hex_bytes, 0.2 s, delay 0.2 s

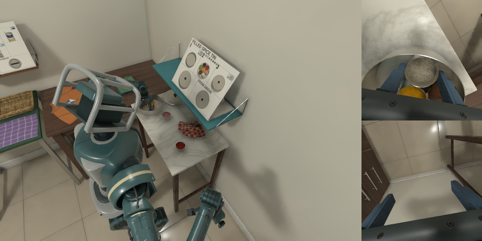R 143 880 265, 14 99 9, -51 0 86, 110. L -258 1034 1066, 0 100 0, -95 0 33, 61. Base. Camera 1084, 1 74 67, 100 -1 0

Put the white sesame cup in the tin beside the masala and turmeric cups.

80080080080080080000080F82E818800800800801800800800
